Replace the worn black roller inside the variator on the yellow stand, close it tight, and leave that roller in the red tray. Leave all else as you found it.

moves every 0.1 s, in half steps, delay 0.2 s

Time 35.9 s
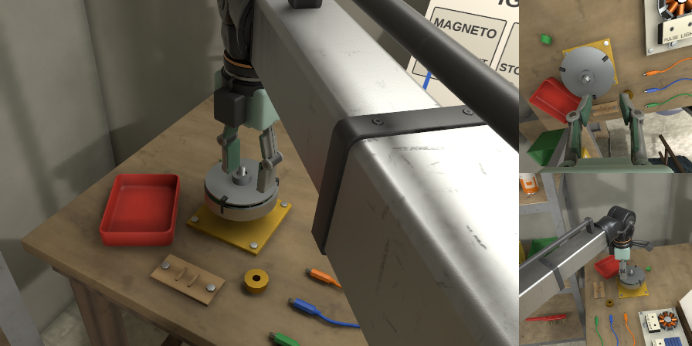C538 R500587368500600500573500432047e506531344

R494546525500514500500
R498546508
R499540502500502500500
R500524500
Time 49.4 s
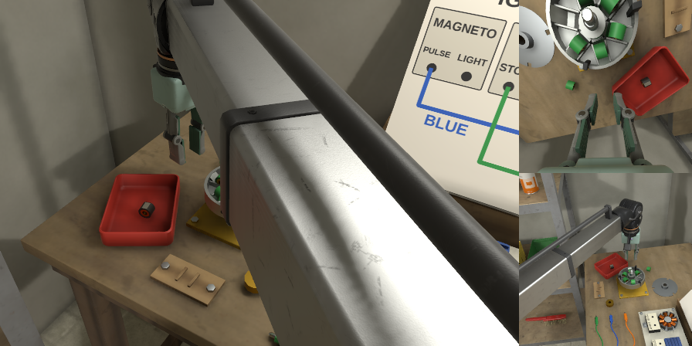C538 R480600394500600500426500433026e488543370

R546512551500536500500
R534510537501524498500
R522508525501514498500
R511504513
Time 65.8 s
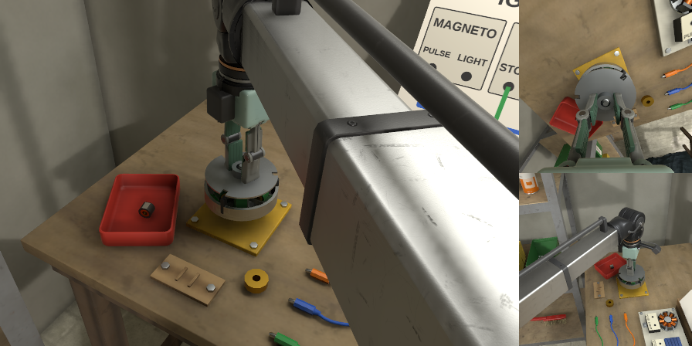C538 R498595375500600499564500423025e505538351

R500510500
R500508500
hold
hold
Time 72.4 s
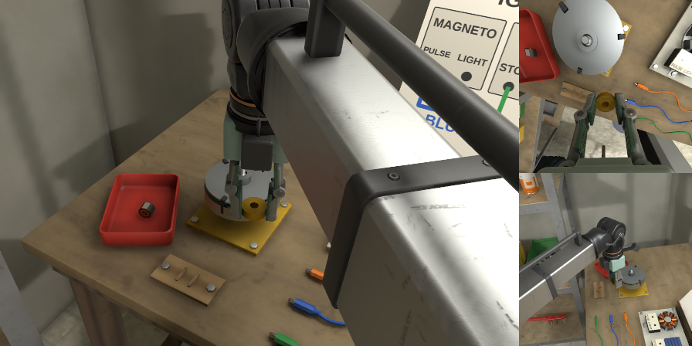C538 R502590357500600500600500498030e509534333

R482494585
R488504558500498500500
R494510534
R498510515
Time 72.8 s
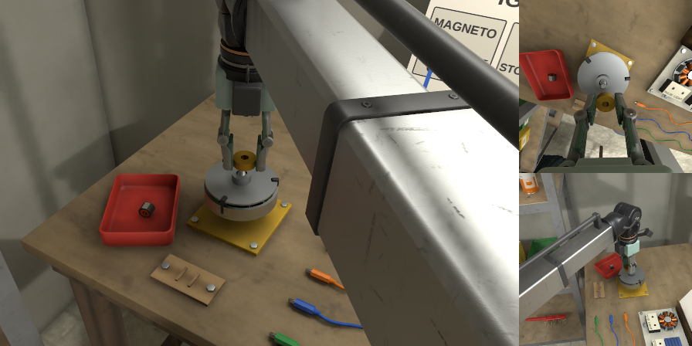C538 R499588373500600500600500501030e505532349

hold
hold
hold
hold
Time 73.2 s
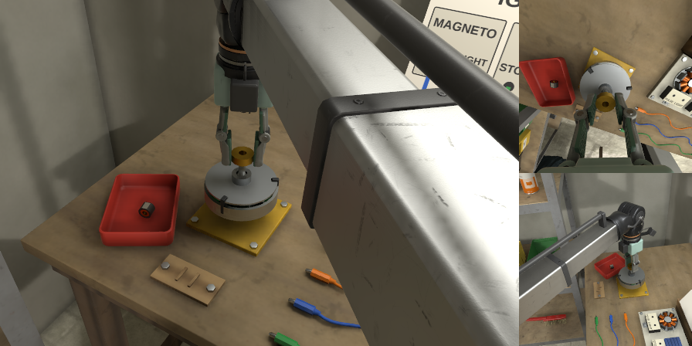C538 R499589374500600500600500501030e505533350

R500504500
R500508500
R500512500
R500514500
R500514500
R500512500
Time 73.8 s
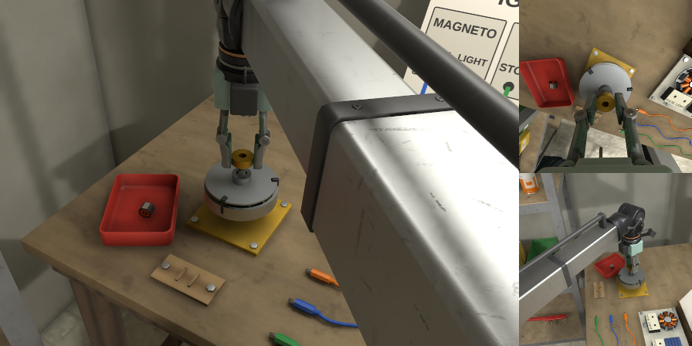C538 R499591374500600500600500501030e505535350

R500510500
R500508500
hold
hold
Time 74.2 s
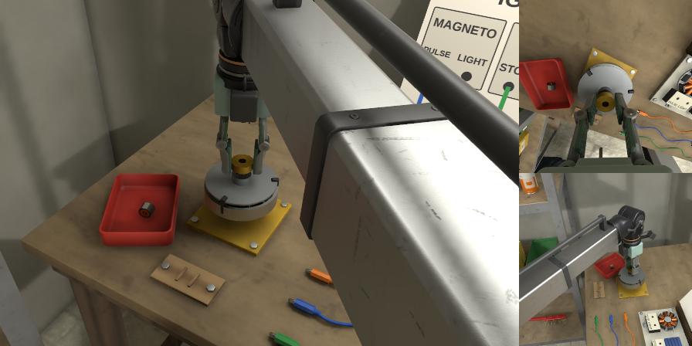C538 R499593375500600500600500501030e505536351

R500500500500524500504
R500500500500552500500
R500500500500592500500
R500500500500622500500
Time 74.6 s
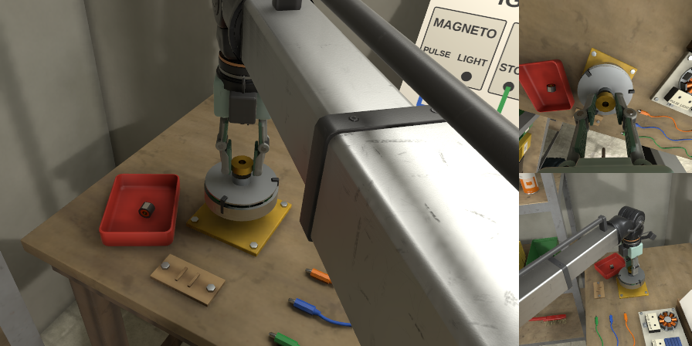C538 R499593375500600500599500489030e505537351

R500500500500640500500
R500500500500648500500
R500500500500650500500
R500500500500650500500
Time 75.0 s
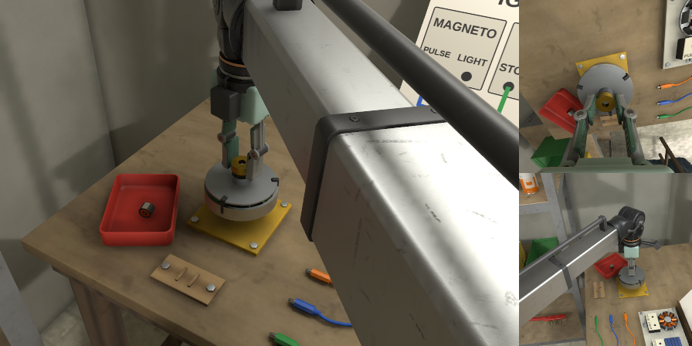C538 R499593374500600500555500416030e505537350

R500500500500650500500
R500500500500652500500
R500500500500652500500
R500500500500652500500
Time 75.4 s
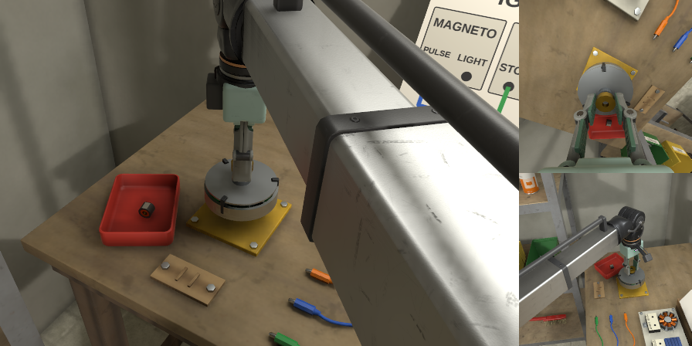C538 R499593374500600500480500402030e505537350

R500500500500650500500
R500500500500650500500
R500500500500650500500
R500500500500650500500
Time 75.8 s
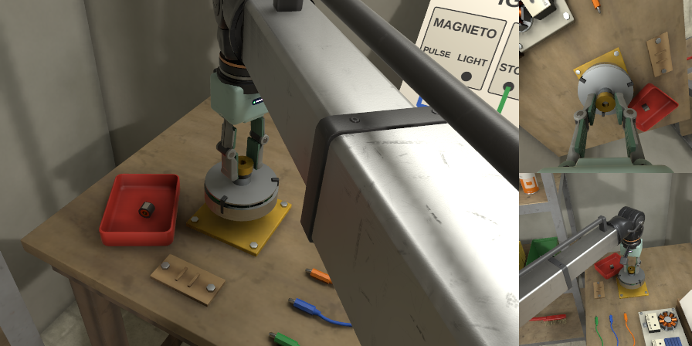C538 R499593374500600500407500464030e505537350

R500500500500652500500
R500500500500652500500
R500500500500652500500
R500500500500650500500
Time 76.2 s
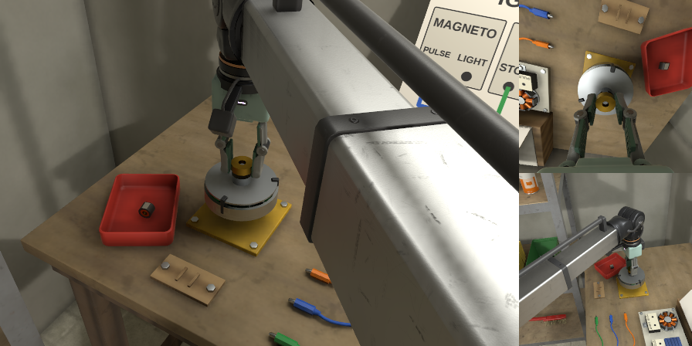C538 R499593374500600500409500541030e505537350

R500500500500650500500
R500500500500650500500
R500500500500650500500
R500500500500652500500
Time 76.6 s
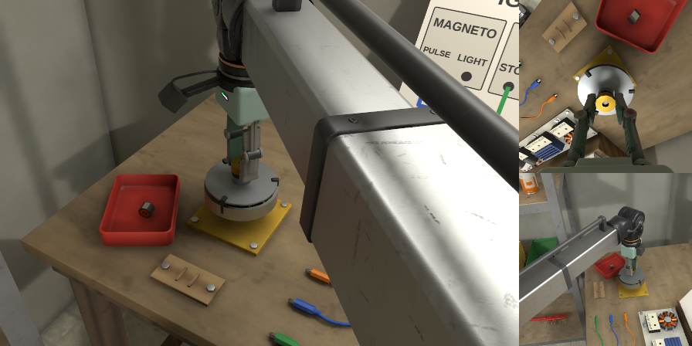C538 R499593374500600500474500597030e505537350

R500500500500652500500
R500500500500648500500
R500500500500626500500
R500500500500594500511
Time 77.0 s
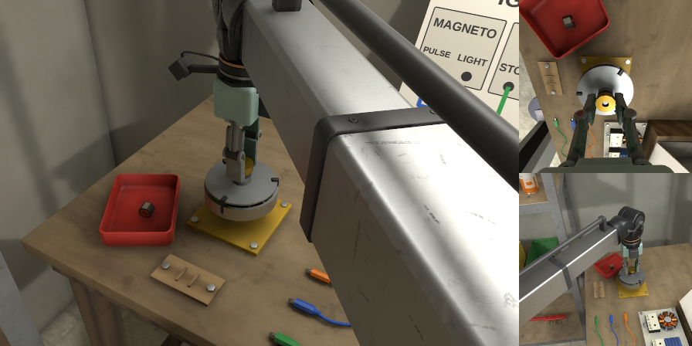C538 R499593374500600500559500581030e505537350

R500500500500536500500
R500500500500476500500
R500500500500418500500
R500500500500380500500
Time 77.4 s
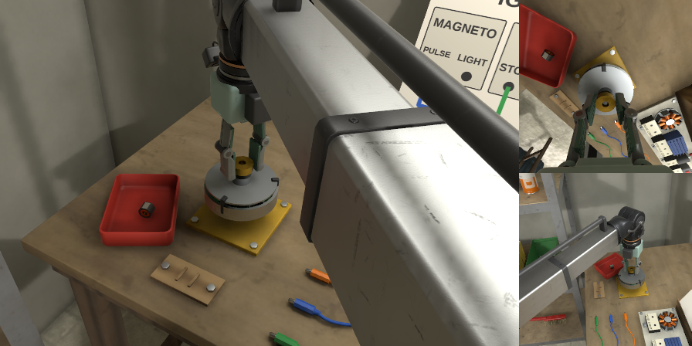C538 R499593374500600500578500562042e505537351

R500500500500358500500
R500500500500350500500
R500500500500348500500
R500500500500350500500
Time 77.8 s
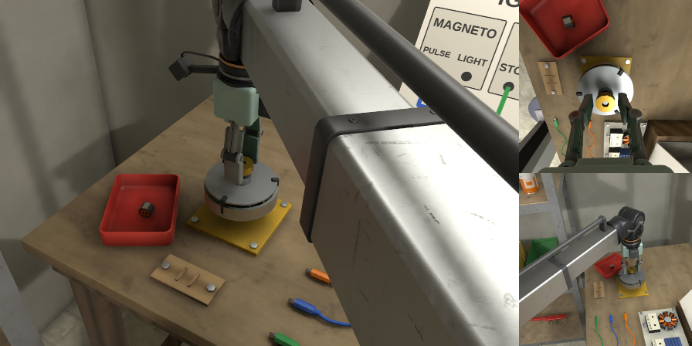C538 R499593374500600500519500598041e505537350

R500500500500350500500
R500500500500348500500
R500500500500348500500
R500500500500348500500
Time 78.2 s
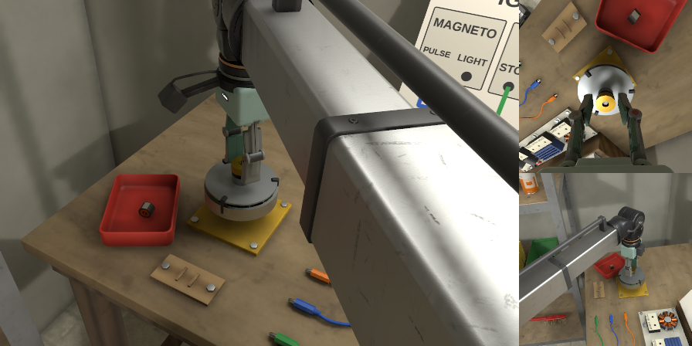C538 R499593374500600500427500568041e505537350

R500500500500348500500
R500500500500348500500
R500500500500350500500
R500500500500350500500
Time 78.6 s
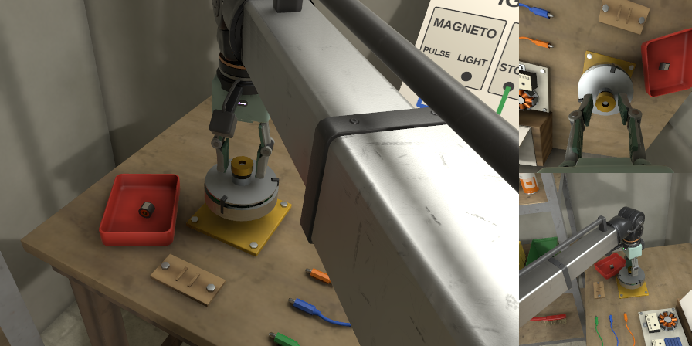C538 R499593374500600500400500496041e505537350

R500500500500350500500
R500500500500348500500
R500500500500348500500
R500500500500348500500
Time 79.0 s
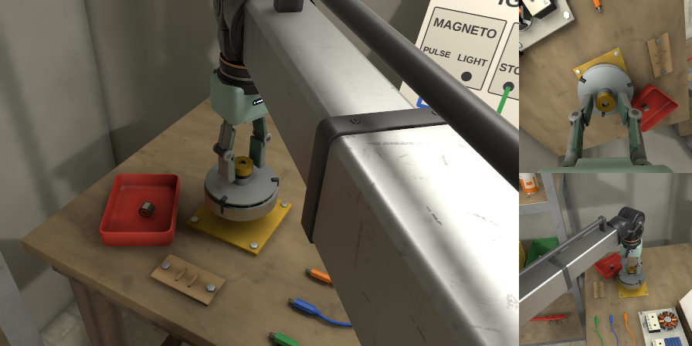C538 R499593374500600500450500413041e505537350

R500500500501348498500
R500500500501348498500
R500500500500348500500
R500500500500354500500
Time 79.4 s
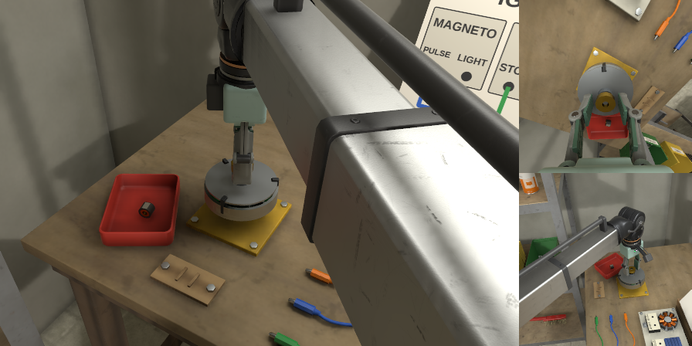C538 R499593374500600500526500404041e505537350

R500500500500374500500
R500500500500406500484
R500500500500464500500
R500500500500524500500
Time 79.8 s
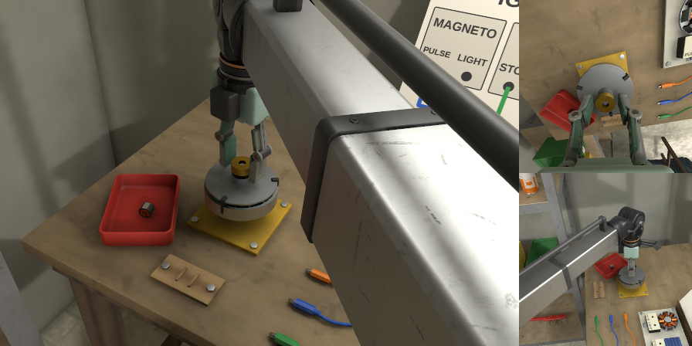C538 R499593374500600500586500449041e505537350

R500500500500582500500
R500500500500620500500
R500500500500642500500
R500500500500650500495
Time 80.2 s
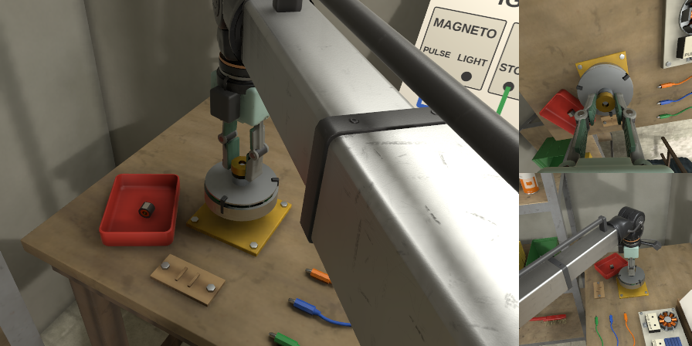C538 R499593375500600500565500424029e505537350

R500500500500652500500
R500500500500652500500
R500500500500652500500
R500500500500652500500
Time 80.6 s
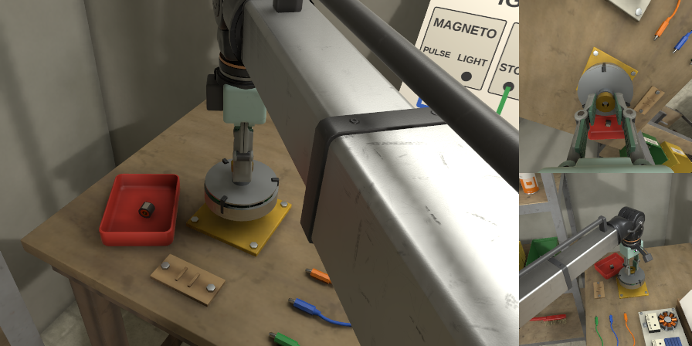C538 R499593374500600500482500402029e505537350

R500500500500650500500
R500500500500650500500
R500500500500652500500
R500500500500652500500
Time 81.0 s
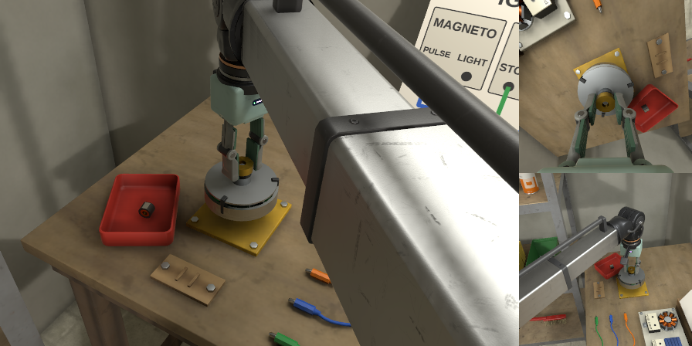C538 R499593374500600500412500453029e505537350

R500500500500652500500
R500500500500652500500
R500500500500652500500
R500500500500652500500
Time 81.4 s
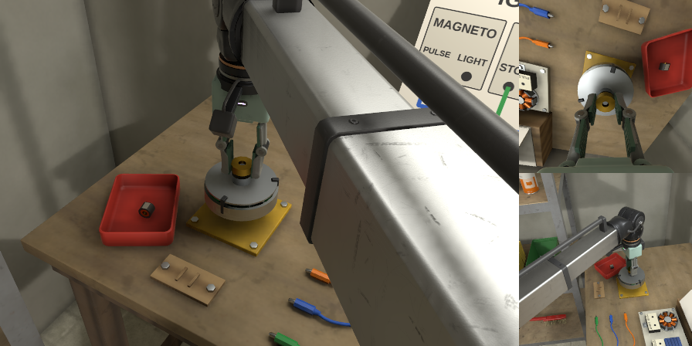C538 R499593374500600500408500540029e505537350

R500500500500652500500
R500500500500652500500
R500502500500652500500
R500502500500650500500
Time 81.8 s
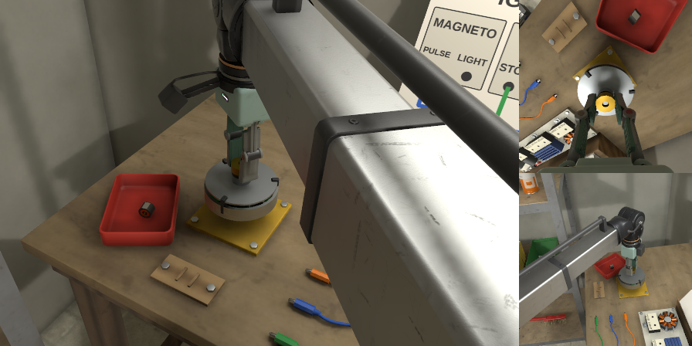C538 R499593374500600500474500597029e505537350

R500502500500650500500
R500502500500648500500
R500500500500628500500
R500500500500600500500
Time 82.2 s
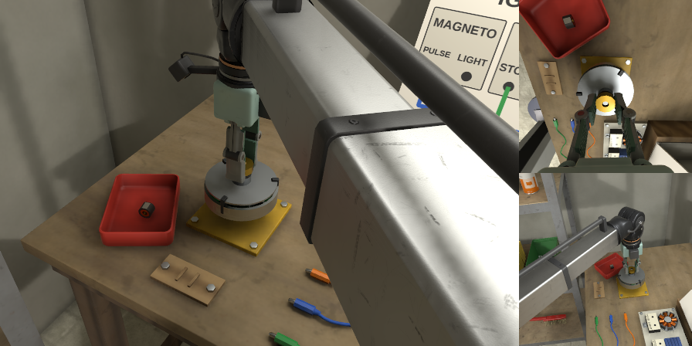C538 R499594375500600500559500581029e505537350

R500500500500560500500
hold
hold
hold
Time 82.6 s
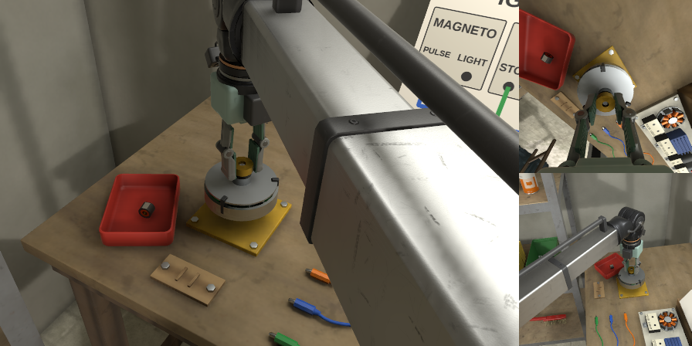C538 R499594375500600500588500547029e505537350

hold
R500500500500476500513
R500500500500446500500
R500500500500406500500
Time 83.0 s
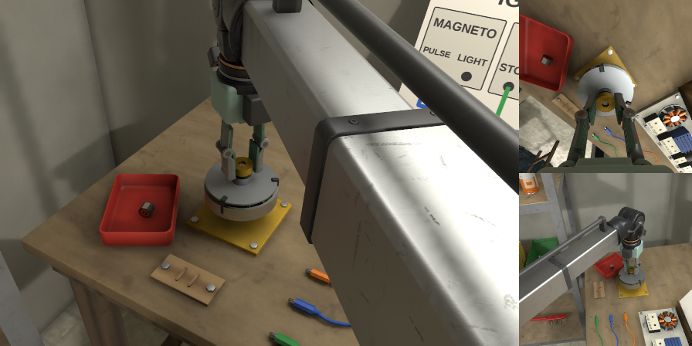C538 R499594375500600500587500549029e505537350

R500500500500378500500
R500500500500358500500
R500500500500352500500
R500500500500350500500
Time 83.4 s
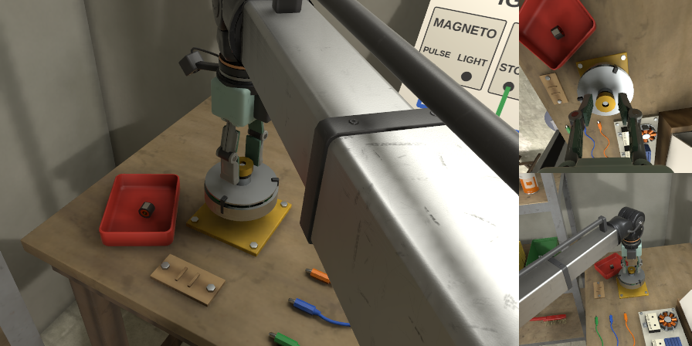C538 R499594375500600500529500596042e505537350

R500500500500348500500
R500500500500348500500
R500500500500348500500
R500500500500350500500
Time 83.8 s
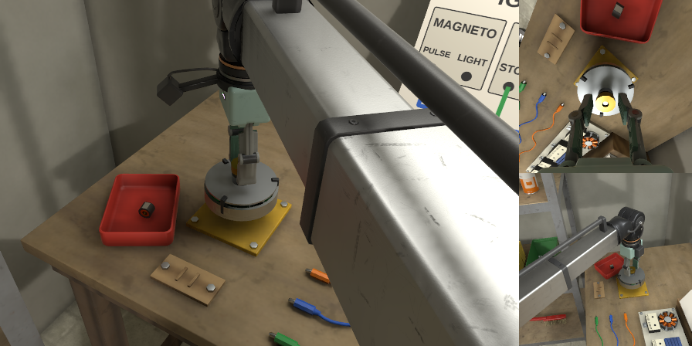C538 R499594374500600500444500583042e505537350

R500500500500348500500
R500500500500348500500
R500500500500348500500
R500500500500350500500
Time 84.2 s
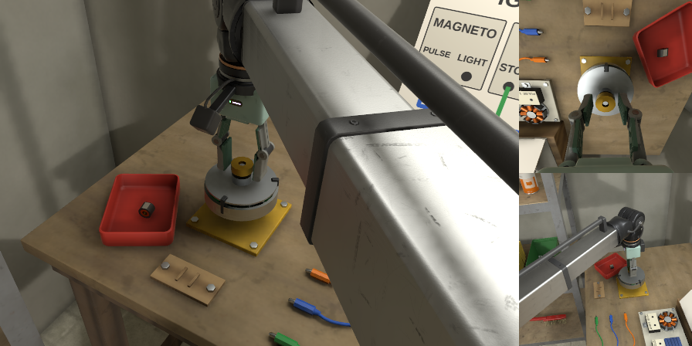C538 R499594374500600500402500518042e505537350

R500500500500350500500
R500500500500348500500
R500500500500348500500
R500500500500348500500
